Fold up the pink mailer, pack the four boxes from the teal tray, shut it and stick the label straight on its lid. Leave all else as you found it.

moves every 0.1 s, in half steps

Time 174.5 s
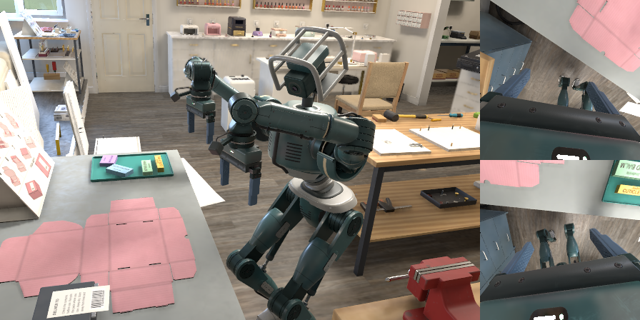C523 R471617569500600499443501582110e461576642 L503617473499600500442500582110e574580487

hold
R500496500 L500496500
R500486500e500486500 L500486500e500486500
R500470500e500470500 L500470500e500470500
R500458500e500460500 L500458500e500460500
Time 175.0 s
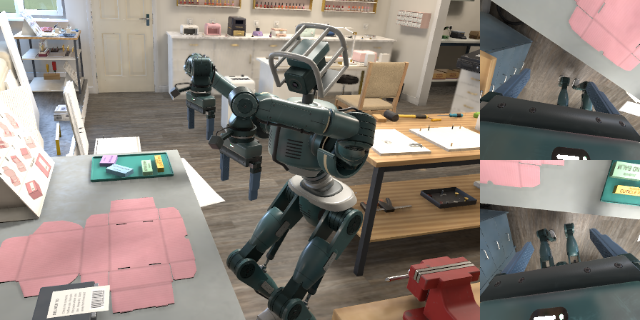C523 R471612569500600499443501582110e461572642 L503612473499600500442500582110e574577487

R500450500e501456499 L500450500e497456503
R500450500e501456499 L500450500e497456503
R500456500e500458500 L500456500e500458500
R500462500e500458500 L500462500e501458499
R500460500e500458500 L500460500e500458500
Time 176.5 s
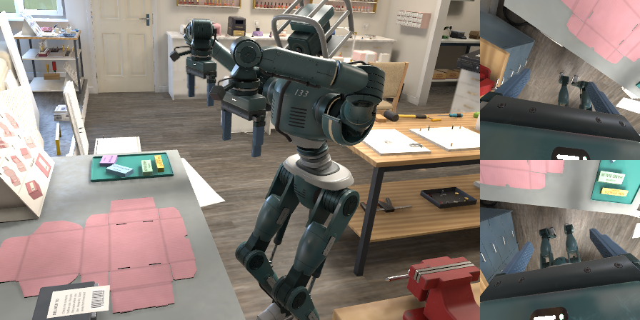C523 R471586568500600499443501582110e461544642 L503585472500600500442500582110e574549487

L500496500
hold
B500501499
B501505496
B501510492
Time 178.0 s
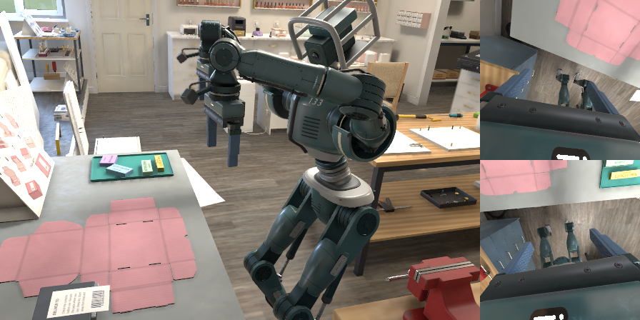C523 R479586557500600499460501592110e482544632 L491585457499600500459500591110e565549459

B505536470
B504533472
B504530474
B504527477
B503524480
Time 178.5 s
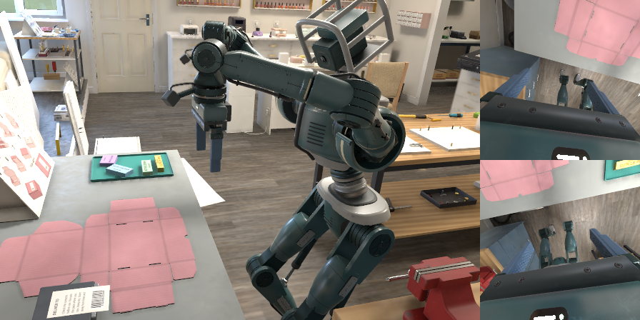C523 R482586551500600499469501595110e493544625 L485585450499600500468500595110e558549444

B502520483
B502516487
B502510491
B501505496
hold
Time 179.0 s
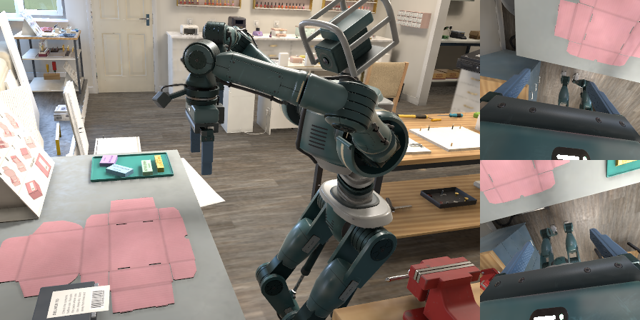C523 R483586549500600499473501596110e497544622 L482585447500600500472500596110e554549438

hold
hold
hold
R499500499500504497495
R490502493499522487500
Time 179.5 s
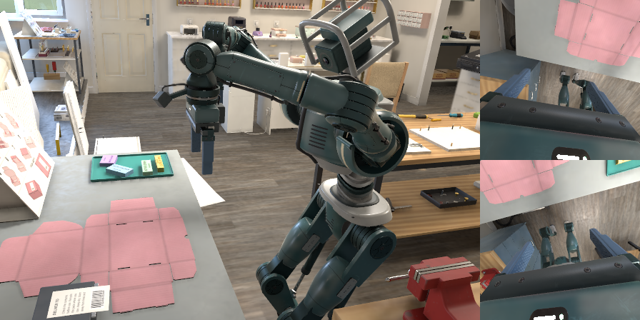C523 R482585548502600499476501597106e497544622 L482585447499600500472500596110e554549438

R482506487499544476490
R476508484498554469500
R478508482498554469495
R478506482498554469500e488514484
R478506482498554469496e491512487
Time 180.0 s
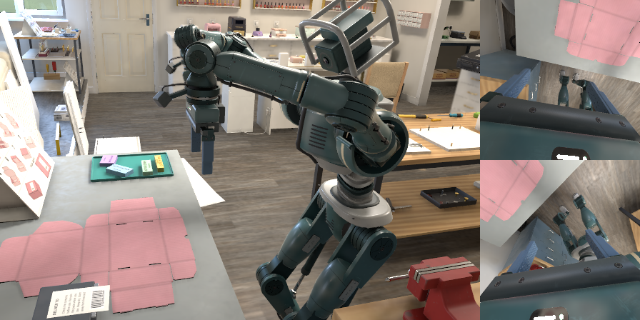C523 R476587544528595490526502597091e493548616 L482585447499600500472500596110e554549438

R478506482497554470500
R478508482498554469495
R479508484498554469500
R481510485497554470496
R483512485495554472500
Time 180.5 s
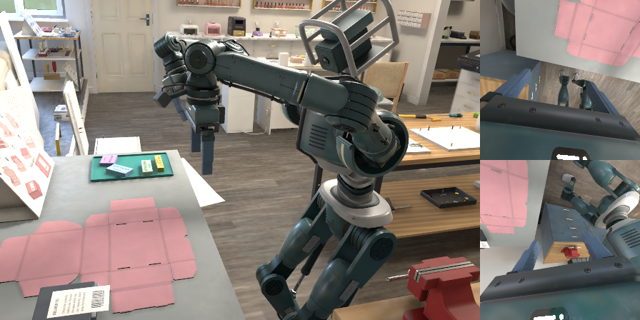C523 R471590539544584468570490571082e490554616 L482585447499600500472500596110e554549438

R486514485497554470497e496516525
R491518484497554470500e500514533
R492520483495554472497
R495524486492554471500
R498526486491554473500
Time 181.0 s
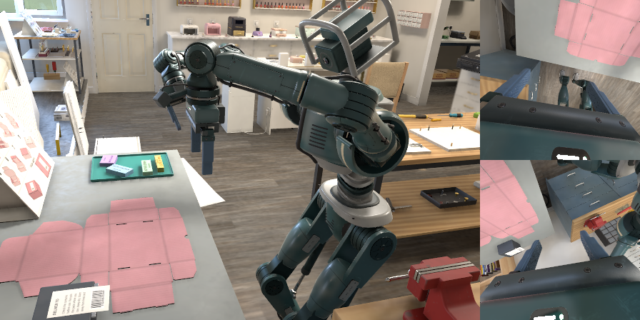C523 R468595535543569441590469530076e490560626 L482585447499600500472500596110e554549438

R500528486491556473500
R503530486491556473497e518512554
R507534487492556474500
R510536488491556476500
R512540486488556476500
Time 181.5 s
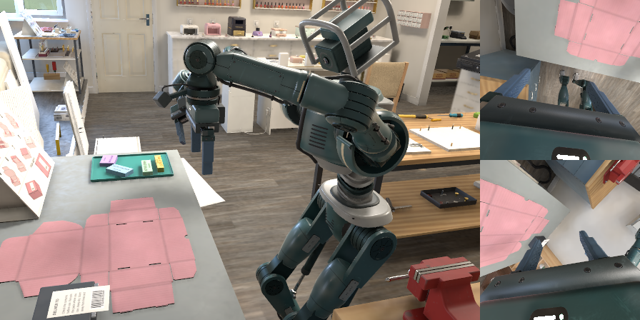C523 R470605532520554419584448486073e495564640 L482585447499600500472500596110e554549438

R513542488488556476500
R517544486489556477500
R520546486488556478500
R522548485488558478500
R520548486488558478500
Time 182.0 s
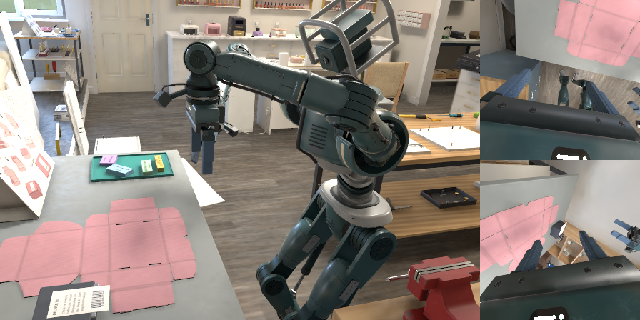C523 R476617528485544411554428455073e498561644 L482585448499600500472500596110e554549438

R520548486487558477500e480482453
R519548488487558477500e465522454
R517550489488558478500e454546448
R519550491491558478500e451554428
R520550489489558477500e453560409
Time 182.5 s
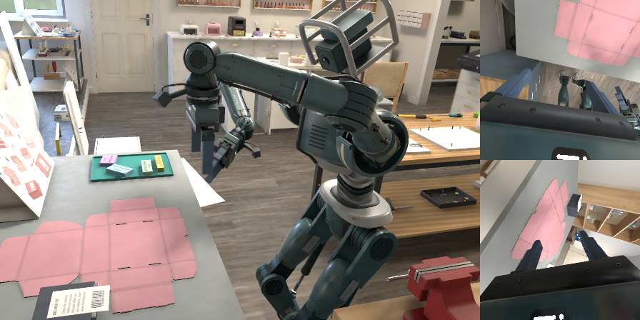C523 R482631525449542425509416447073e489566629 L482585447499600500472500596110e554549438

R519550488488558478500e458570397
R519550488488558478500e467574391
R519548491488558478500
R522548491488560478500
R520550489488560478500
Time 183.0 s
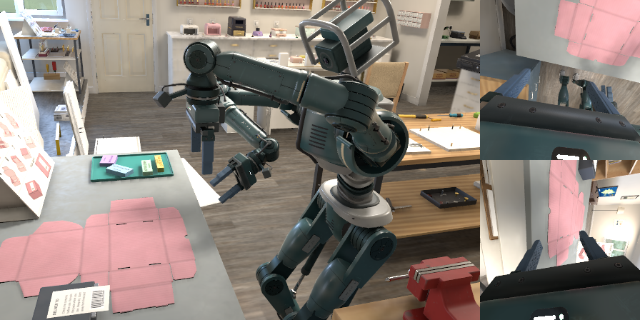C523 R488645522425549455464413465073e481588601 L482585447499600500472500596110e554549438

R520550489488558478500
R519546491489552480500e520576434
R511528495493532487500e515542461
R504510499499512496500
hold
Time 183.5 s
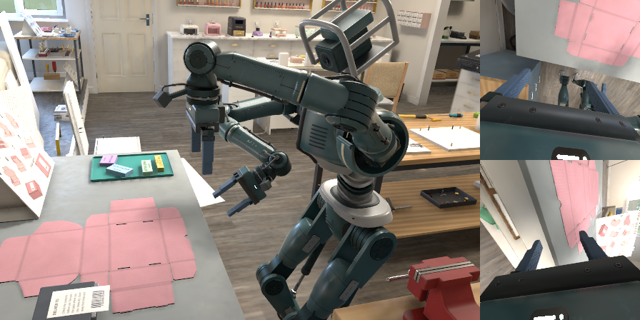C523 R491653521421556477446417484073e485604587 L482585447499600500472500596110e554549438

hold
hold
L486512511513478493500
L472526520523454487495
L467532526526446484500
L467530526529446484500
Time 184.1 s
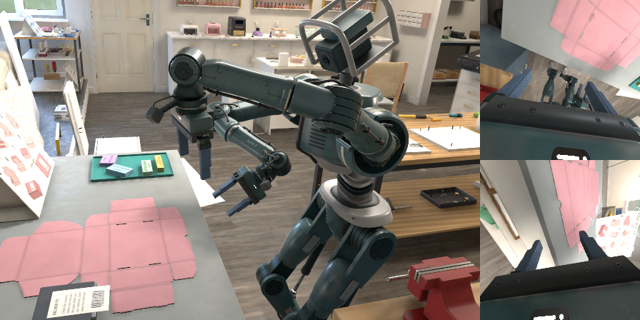C523 R491653521421556477446417484073e485604587 L477590451506599514447491584105e547552441

L468528527530446485500
L467530526527446485496
L468532524527446485500
L467530526527446485500
L468528524527446485500
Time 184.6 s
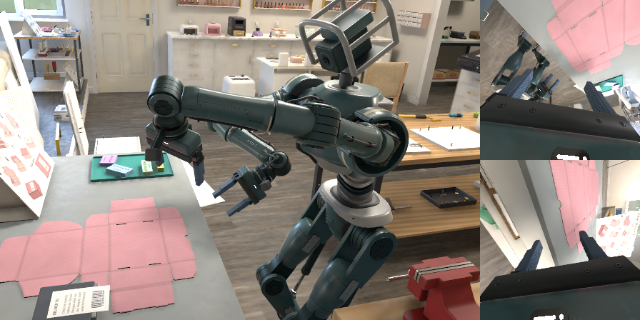C523 R491653521421556476446417484073e485604587 L468598458504590544411484543101e539561443

L468530524527446485495e493522493
L467530523529446484500
L468530524529446484500
L468530524527446485500
L468530524527446485496
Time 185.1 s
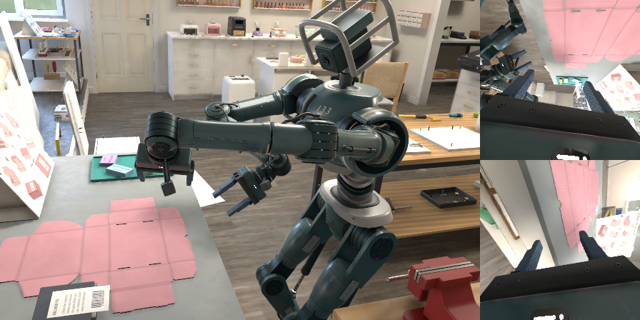C523 R491653521421556476446417484073e485604587 L459606465489576564401494490096e540569439

L468528524527446485500
L468528524529446484500
L470526523529448484500
L471528522529448484496
L472526520529446484500e523508481
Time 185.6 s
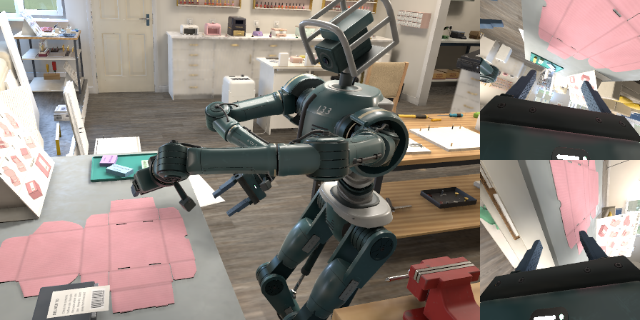C523 R491653521421556476446417484073e485604587 L451613471464561571419517445088e545575433

L474526519530446483500e519504485
L474524519530448483500
L475526518532448484497
L477524519532448484500
L478524518530450483500
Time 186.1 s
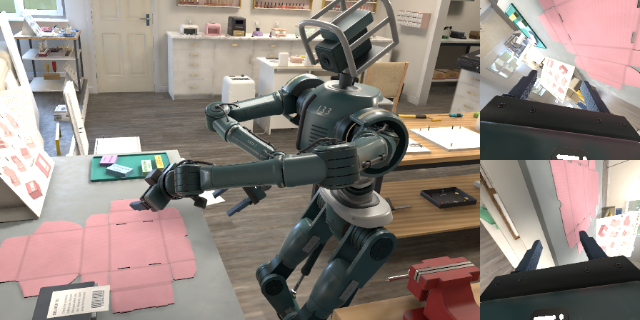C523 R491653521421556476446417484073e485604587 L444621477439548563458548423085e549576430

L478520515532450484500
L480520514533450483497
L481520515533450483500
L483520514533452483500
L484520512533452483500
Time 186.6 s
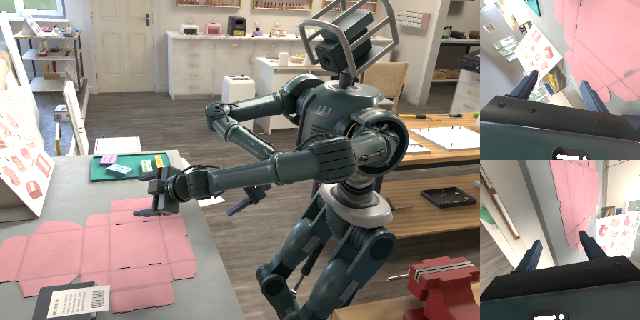C523 R491653521421556477446417484073e485604587 L439626481421543544503575434082e546574432

L484518509536450483500
L486516511536452483500
L487518509536452483500
L488516508536452483500e474502522
L490516507536452483497e475506520
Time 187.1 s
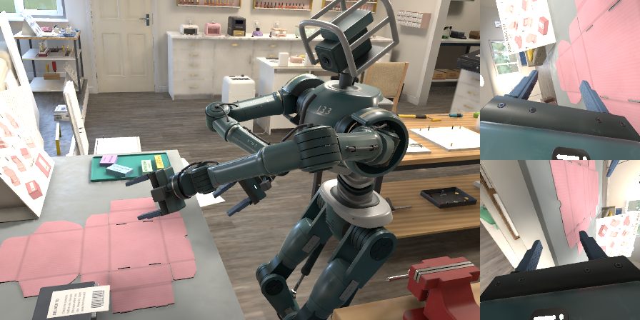C523 R491653521421556477446417484073e485604587 L435631483413545521540588473082e540572438

R500500500 L490514507537454484497e477504522
L493516507537454484500
L494514505539454486500
L494512505539454486500
L494512503539454486500
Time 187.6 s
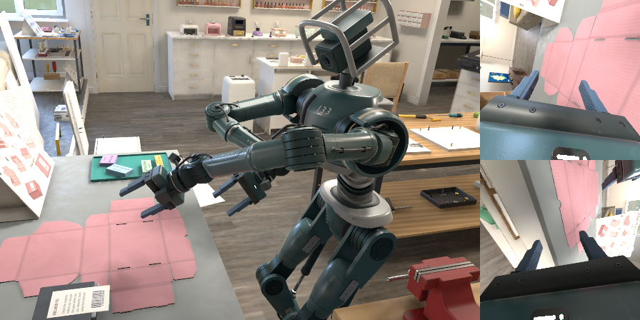C523 R491653521421556476446417484073e485604587 L433635485416554501553581526079e533574444

L494512503539454486500
L496512504539454486500
L496512504540454484500e482506522
L496512504540454484500
L496512504539454486500
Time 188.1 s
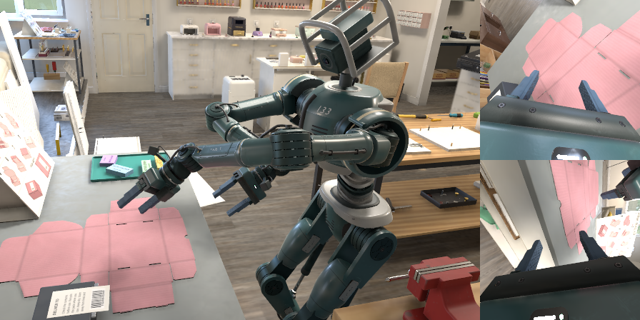C523 R491653521421556477446417484073e485604587 L432638486427568489540554574079e528577450

L497512503539456486500
L496512501540456487500
L496512501540454487500
L496512504539454486500
L496512504539454486500e488510519
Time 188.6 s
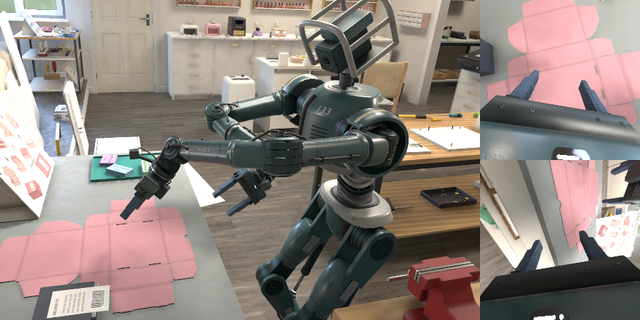C523 R491653521421556476446417484073e485604587 L430642487442581489506518598079e525583454

L497512503537458487500
L499506501524474491500
hold
hold
L499500501
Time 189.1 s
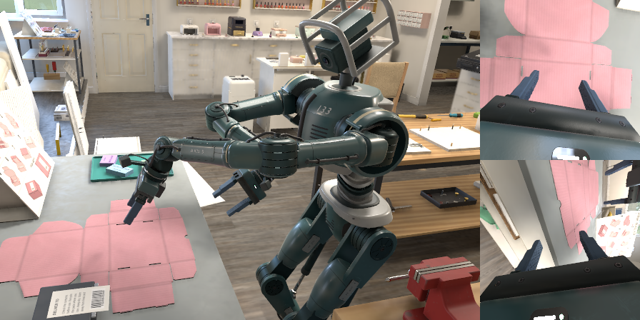C523 R491653521421556477446417484073e485604587 L430643487450586493486500599079e523584456

hold
hold
R505516506497500506500 L469534491497492511500
R512532510497500511500 L437568480495482521500
R514540512497502514500 L429582477495480524500
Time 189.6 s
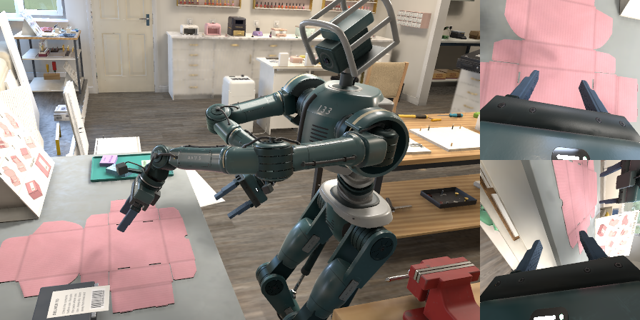C523 R493656522418552476450415485073e485606586 L423650485444582488480500598079e521590461

R515538510495502513500 L436572478495484521500
R518538513495500513500 L459556486497490514500
R515536513497500511500 L482542495
R510522507498500507500 L493534498
L496530498
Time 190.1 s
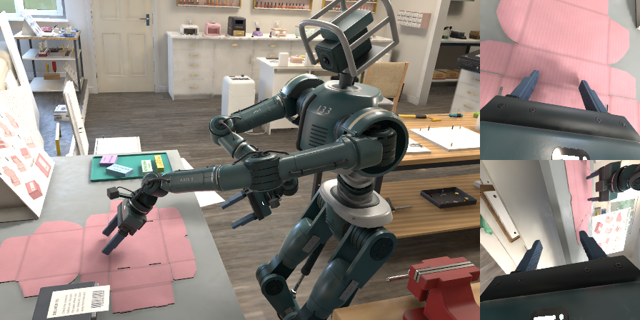C523 R496665525413542475459409488073e489614582 L414665482437576482472500596079e517602473

L497520500
L507512502
L534512512503500492500e505482470
L567514525505500482500
R500500500 L585514532506500478500
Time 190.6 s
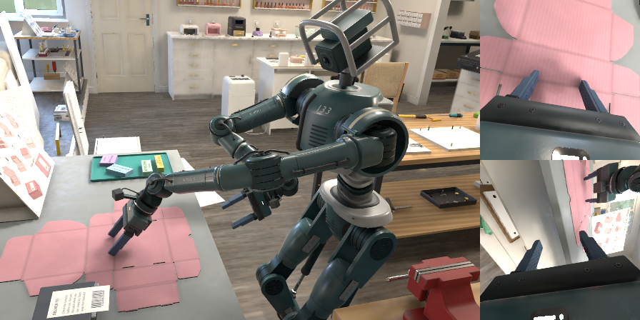C523 R496665525413542474459409488073e489614582 L420666484440578483472500596079e518599468

L588514532508500476500
L588514532508500476500e514478462
L589514534508500476500
L589514534508500476500
L588512532508500473500
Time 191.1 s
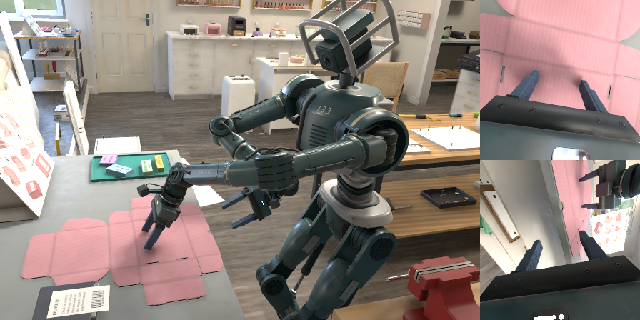C523 R496665525413542474459409488073e489614582 L442666493455588487473500596079e523593457

L591512533508498473500
L588512532508498476500e509488483
L588512532508500476500
L588512532508500476500
L590512531508500476500
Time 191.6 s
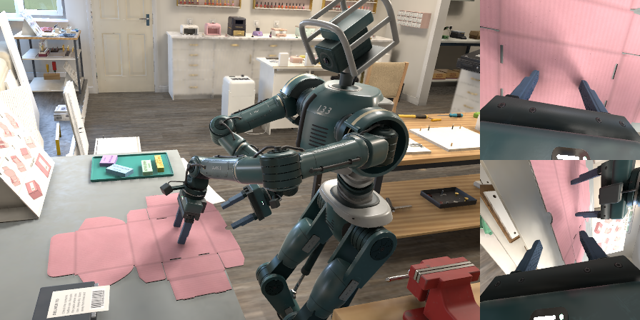C523 R496665525413542474459409488073e489614582 L464667501473596492473500596079e525590452

L584508531506500478500
L556486519505498485500
Re500500500 L520462503502500493491e506476492
R500500500 L486444485500508503500e507464490
Re500494494 L467444471498518507480
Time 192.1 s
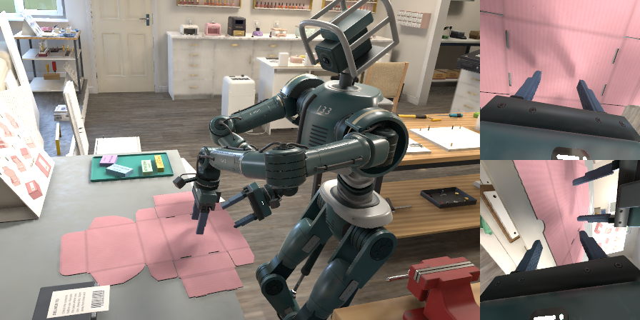C523 R496665525413542474459409488073e489615582 L474660504481598495475500597070e527586449

L452444455498526510500
L444444446497530514479
L440444442495532515500
L442448447497532514500
L463468466497520508500
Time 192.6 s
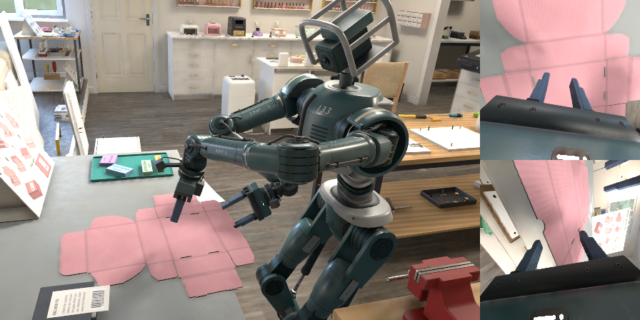C523 R496665525413542474459409488073e489613581 L459645490469595499502502600040e533581443

L489490488
hold
L501500501500500500500
hold
hold
R483500502500498500497
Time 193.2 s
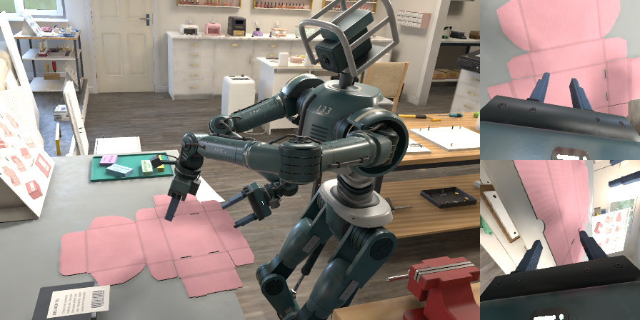C523 R496665525413542474459409488073e489613581 L458644489468595499505503600040e533581443

R466502505500494500500
R460502507500490500495
R464500506500490500460
R479500504500494500460
R493500501500498500460
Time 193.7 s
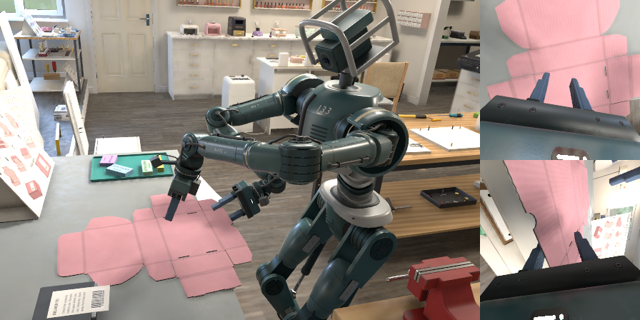C523 R488665526415542469460409486050e485608589 L458644489468595499505503600040e533581443

R500500500500500500460
R500500500500500500460
hold
hold
hold
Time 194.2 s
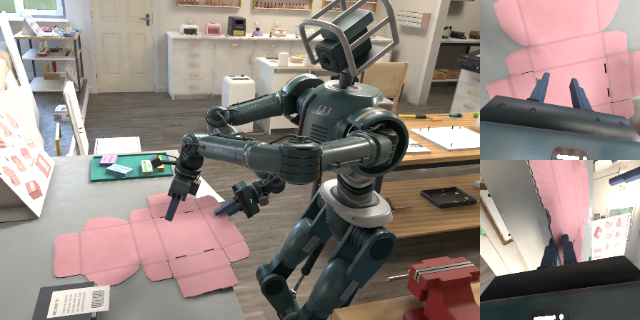C523 R488665526415542469460409486009e485608589 L458644489468595499505503600040e533581443

hold
hold
R500502500503500494500 L496502498501504501495
R503496503508502479500 L487504493503522506500
R507490504514502459500 L478508485505542511490
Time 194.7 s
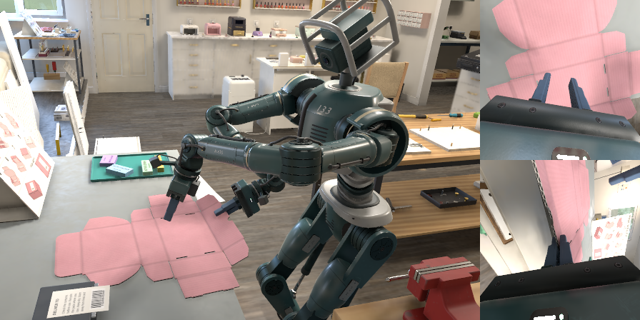C523 R488664526417547470456412484003e485607590 L457644488466594502512502599035e534582442

R510486507517502451500e485458542 L472510482507550513500
R515486510516502450500e486458543 L471512481507552513495
R522488515516502450500 L472510482507552513500
R528492518516502450500 L472510482505552514495
R533494521514502451500 L472510482505552514500
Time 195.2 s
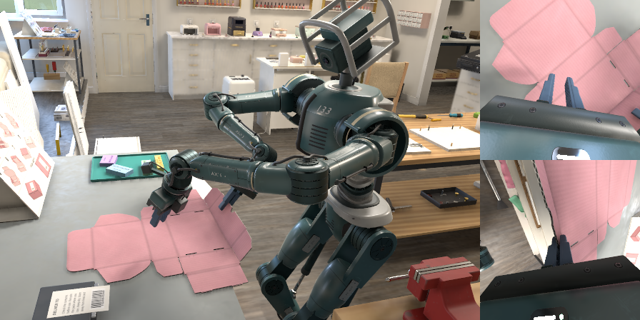C523 R493661529446582482423443473003e482598600 L449647484462589526557500582020e537590438

R538496522514504451500 L472510482507552513495
R542496527516504450500 L472510482508552514500e487528515
R547498530516504450500 L472512482505552514495e477530528
R558498536516506450500 L471510484504554516500e468530541
R561500539514506454500 L475512485505550514500e460524551
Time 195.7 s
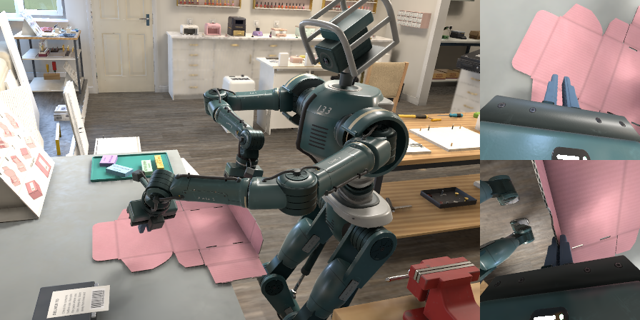C523 R505659537487599496405486471003e482597608 L441650479470582548589506546010e532599444

R540500525508504471500 L485508490503530509500
R515502510 L496502496500510503500
hold
R501502501500500497500
L499500499
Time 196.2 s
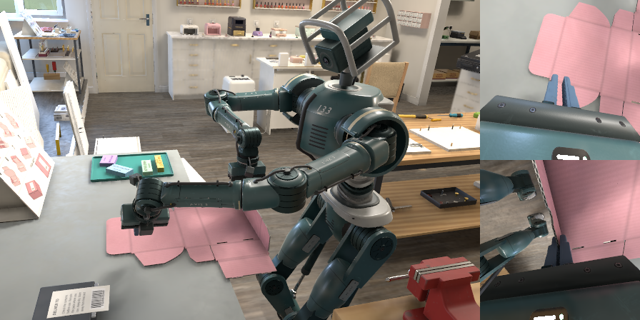C523 R510659540499600500404499472003e482598610 L440651477474581553594508533010e529600449

hold
L497504503
L494526514
L491550525
L489558527
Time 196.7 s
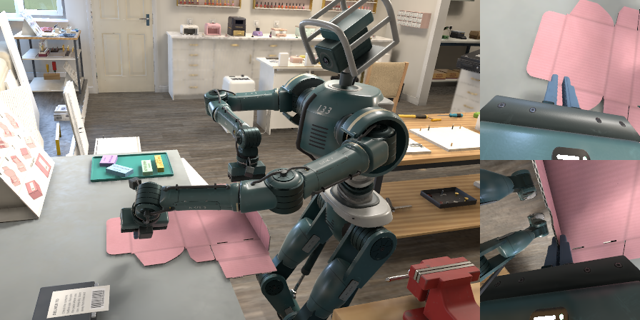C523 R510659540499600500404499472003e482598610 L438656480474581553594508534010e527603452

L489552521
L494544511
L498536504
L500530500
R500494497 L500530500
